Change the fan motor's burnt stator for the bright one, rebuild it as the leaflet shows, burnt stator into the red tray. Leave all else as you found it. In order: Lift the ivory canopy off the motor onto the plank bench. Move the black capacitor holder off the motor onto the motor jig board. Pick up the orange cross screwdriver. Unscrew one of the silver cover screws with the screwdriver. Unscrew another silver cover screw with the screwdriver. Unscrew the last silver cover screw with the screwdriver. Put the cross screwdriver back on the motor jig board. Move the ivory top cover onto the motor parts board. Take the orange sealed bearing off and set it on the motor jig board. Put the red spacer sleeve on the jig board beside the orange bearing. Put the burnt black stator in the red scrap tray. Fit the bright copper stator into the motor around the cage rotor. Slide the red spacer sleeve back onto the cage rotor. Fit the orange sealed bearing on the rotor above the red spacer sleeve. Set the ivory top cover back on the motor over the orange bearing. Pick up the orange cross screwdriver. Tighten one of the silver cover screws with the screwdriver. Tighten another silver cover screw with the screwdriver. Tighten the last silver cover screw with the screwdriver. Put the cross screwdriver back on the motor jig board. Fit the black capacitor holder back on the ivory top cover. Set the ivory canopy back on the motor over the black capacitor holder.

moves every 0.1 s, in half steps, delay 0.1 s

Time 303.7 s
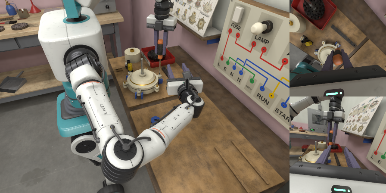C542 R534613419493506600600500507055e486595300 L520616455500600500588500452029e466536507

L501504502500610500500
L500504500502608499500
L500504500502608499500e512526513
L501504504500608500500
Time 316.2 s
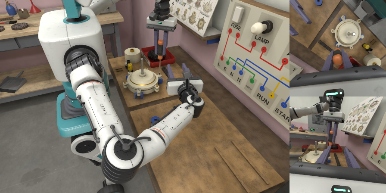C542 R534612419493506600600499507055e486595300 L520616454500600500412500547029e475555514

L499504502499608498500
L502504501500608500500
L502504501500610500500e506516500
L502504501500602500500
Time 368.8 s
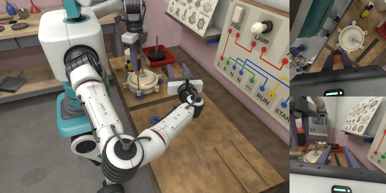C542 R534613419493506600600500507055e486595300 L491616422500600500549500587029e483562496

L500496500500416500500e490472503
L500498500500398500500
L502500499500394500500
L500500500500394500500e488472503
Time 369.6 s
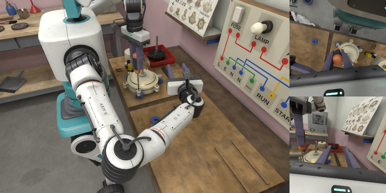C542 R534613419493506600600500507055e486595300 L491615422500600500428500569029e479551496

L501498502498394501500
L501498502498394501500
L500500500501394502500
L502500499501394502500
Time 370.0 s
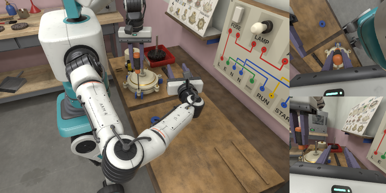C542 R534613419493506600600500507055e486595300 L491615422500600499400500496029e477545496

L500500500500394500500e479464492
L500500500500392500500
L498498501500394500500e476462488
L498500499500394500500
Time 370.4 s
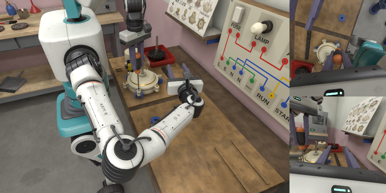C542 R534613419493506600600500507055e486595300 L491615422500600500434500425029e472538494

L500500500500394500500e473462485
L500500500500394500500
L499498498500394500500e470464482
L500500500500394500500
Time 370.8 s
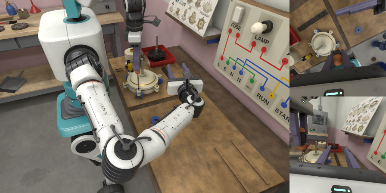C542 R534613419493506600600500507055e486595300 L491615422500600500498500400029e467530491

L500500500500394500500e466466477
L501500502498394501500e474476483
L500500500500402500500e490490495
L500506500500438500500
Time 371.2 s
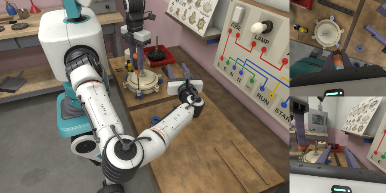C542 R534613419493506600600500507055e486595300 L491615422500600500578500437029e460524486

L500512500500486500500
L500510500500544500500
L500506500500588500500
L500506500500606500500
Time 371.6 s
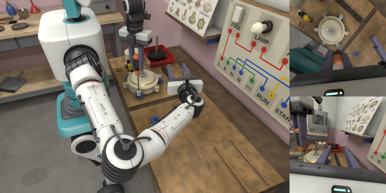C542 R534613419493506600600499507055e486595300 L491616422500600500585500448029e462525487

L500506500500610500500e531538526
L501506504498612501500
L501506504498612501500e529540521
L501506502500612500500
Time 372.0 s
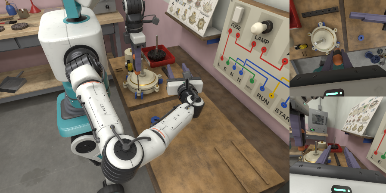C542 R534613419493506600600500507055e486595300 L491616422500600500522500402029e469533493

L499506498502612499500
L499506498502610499500e525538507
L501506502500610500500
L501506502500612500500e522540510
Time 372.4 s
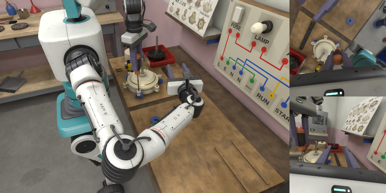C542 R534613419493506600600500507055e486595300 L491616422501600500452500412029e474541495

L502506499501604502500
L504506499501566502500
L502506501
hold
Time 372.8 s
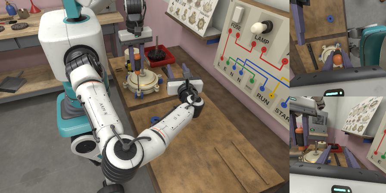C542 R534613419493506600600500507055e486595300 L491616422500600500404500472029e478548496

L498506501499504498500
hold
hold
L500506500500540500500e504508501
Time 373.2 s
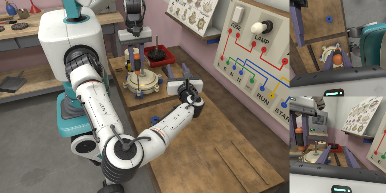C542 R534613419493506600600500507055e486595300 L491616422500600500404500474029e478548496

L501506502500572500500
L500506500500556500500
hold
hold
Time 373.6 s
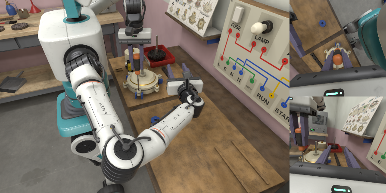C542 R534613419493506600600500507055e486595300 L491616422500600500400500506029e479550497

hold
L500506500500518500500
L500506500500528500500
L501506502500528500500
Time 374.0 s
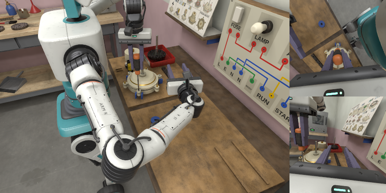C542 R534613419493506600600500507055e486595300 L491616422500600500400500507029e479551497

hold
L500506500
hold
L499504498502514499500
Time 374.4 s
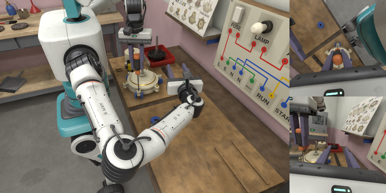C542 R534613419493506600600500507055e486595300 L491616422500600499401500513030e480551497

L499504498502506499500
L500502500500498500500
L500502500500496500500
hold
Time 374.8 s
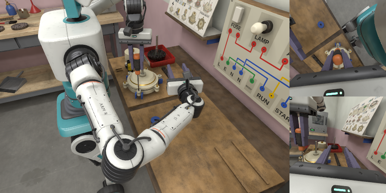C542 R534613419493506600600500507055e486595300 L491616422500600500401500511030e480551496

hold
L500496500
L500492500
L500490500
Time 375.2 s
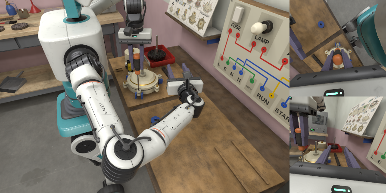C542 R534613419493506600600500507055e486595300 L491616422500600500401500510030e480551496

L500490500500496500500
L501494502500476500500e492484500
L501498502500454500500
L500498500500444500500
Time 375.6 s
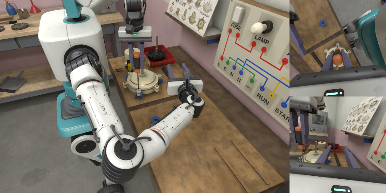C542 R534613419493506600600500507055e486595300 L491614422500600500400500498030e479549496

L500498500500448500500
L500488500500468500500
L503478503500486500500
L517472516500482500500
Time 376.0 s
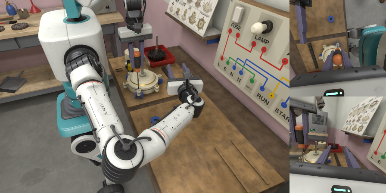C542 R534613419493506600600500507055e486595300 L491613422500600500405500468030e477546496

L531472528500472500500e487486519
L537478535500466500500e485486521
L538484537500464500500e487490520
L538492539500464500500
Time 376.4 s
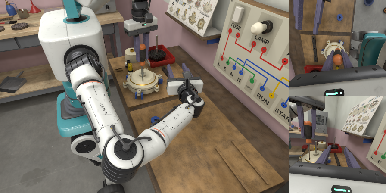C542 R534613419493506600600500507055e486595300 L497608427500600500413500451030e475543499

L538498537500464500500
L539500534502464499500
L539500534502464499500
L536498537499464498500
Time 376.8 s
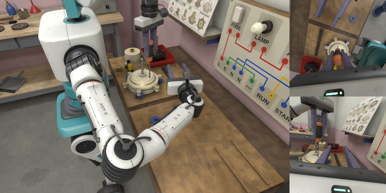C542 R534613419493506600600500507055e486595300 L507607436500600500432500426030e473543503

L536500537499464498500
L540500536500464500500e496498507
L540500536500464500500e497498505
L540500536500464500500e497500505
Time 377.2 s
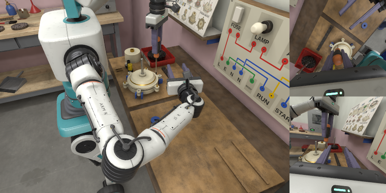C542 R534613419493506600600500507055e486595300 L516607444500600500456500410030e473544506

R499500502 L538504539500464500500
R499500511 L539508534502462499500
R499502523 L539512534502462499500
R495504547 L536516537499466498500
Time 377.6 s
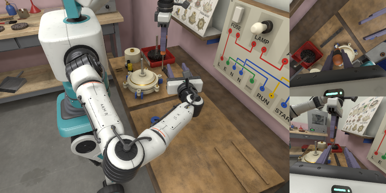C542 R534613421493506600600500507055e487596300 L524608452500600500483500401030e473545507

R494504571 L534516538499468498500
R492504588e545546545 L527514529500474500500
R494504593 L518508520500482500500
R493506596 L509504510
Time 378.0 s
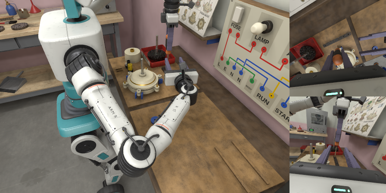C542 R533614437493506600600500507055e494606307 L531611459500600500505500400030e474547508

R490506595
R493504581 L499500498500500500500
R495504562
R498504542
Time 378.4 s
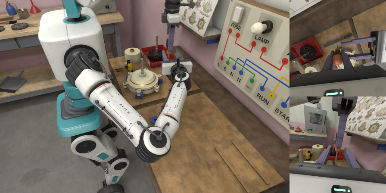C542 R532614456493506600600499507055e504613319 L532612460500600500507500400030e474547508

R500504527
R500502513
hold
hold
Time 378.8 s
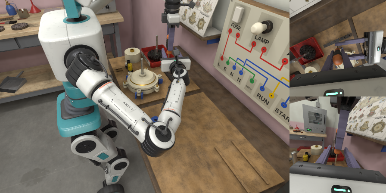C542 R531615461493506600600499507055e508614324 L532612460500600500507500400030e474547508

R500500500500500500460
R500500500500500500460
R500500500500500500460
R500500500500500500460
R500500500500500500472
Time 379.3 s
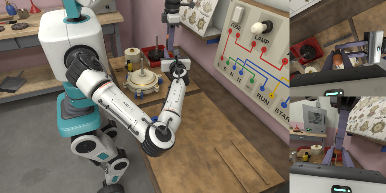C542 R531615461493506600600499507027e508614324 L532612460500600500507500400030e474547508

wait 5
L500500500500500500526
hold
hold
hold
hold
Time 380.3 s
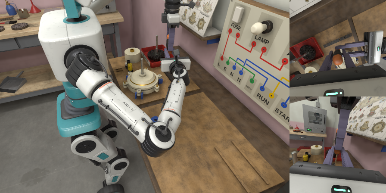C542 R531615461493506600600499507027e508614324 L532612460500600500507500400051e474547508

hold
L500492500
L500482500
L499460498e494480487
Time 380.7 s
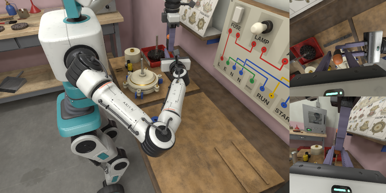C542 R531615461493506600600499507027e508614324 L532610460500600500507500400056e474547508

L500434500e490470480
L499416502e489468478
L493410504500504500500e487468479
R501502502498500499500 L477432515500512500484
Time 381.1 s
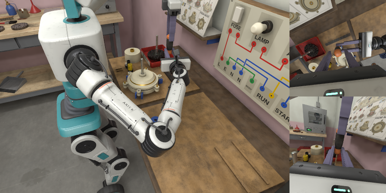C542 R531615461493506600600499507027e508614324 L531595460500600500507500400056e472542505

R503508503491500498500 L457472531500524500500
R504516505482498497500 L443504546500532500500
R505524509471496494500 L436518550500536500500
R507528508465496494500 L433524549501536502500
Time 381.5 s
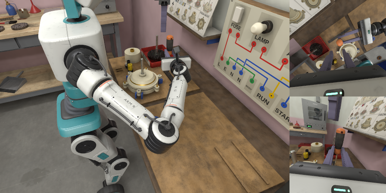C542 R532618462492516598600499509027e511610325 L522590467501600500487500401040e466539512

R509528508464496492500 L433526549501536502500e454512570
R509530508464494492500 L436526550501536502500e450514565
R509530508462496492500 L435524548501536502500
R508530506462496492500 L434526546501536502500
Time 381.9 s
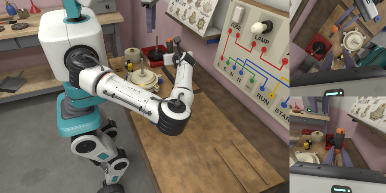C542 R534624464490542590599496513027e519595330 L507596478501600500460500408040e456542529

R510528505462496492500e526442546 L438530543501538502500
R510528505464496492500e524446553 L440538538501538502500
R510526505464496492500e520458555 L444546531501536502500
R507526504462496492500e518464559 L448556522500536500500
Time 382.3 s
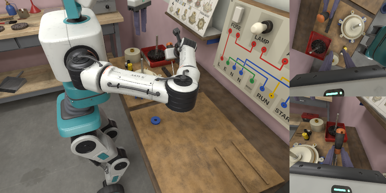C542 R536631465490566574598495518027e524583340 L494603488500600500436500423040e445549541

R509526503464494492500e515464564 L450566513500536500500
R509528503464494492500 L454574507501536502500
R509526503464496492500 L457578504501536502500
R509526502462496490500 L459580502500536500500
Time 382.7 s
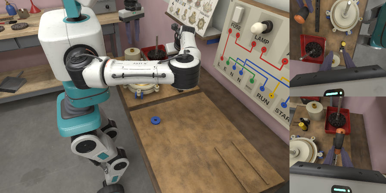C542 R538637466491585553597495523027e528576355 L483619491500600500417500444040e438557549

R509522502464496492500 L461576501500534500500
R509522503464496492500 L466562499500528500500
R509522503464494492500 L479540500500518500500e489516505
R511522503464494492500 L488522501500510500500e490504503
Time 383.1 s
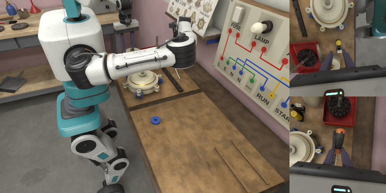C542 R540641466495595530596497527027e528570373 L476633491501600500407501463040e434566553

R515524502464496492500 L496508499
R528534510471496492500
R548548521482498495500
R549556525491498497500
